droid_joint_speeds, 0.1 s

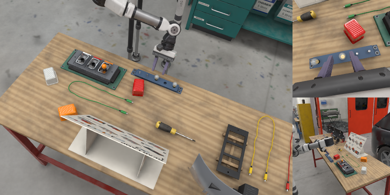R joints 42 103 -100 137 -123 85 112, 665 109 82, 57 -12 -82, -20 -98 0, 46. Torso joints 671. Base. Camera 1457 122 1106, -52 -4 -86, -20 98 8

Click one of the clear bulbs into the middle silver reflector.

[-0.04, 0.00, -0.02, -0.03, 0.02, 0.02, -0.01, 0.58, 0.000, 0.000, 0.000, 0.00]
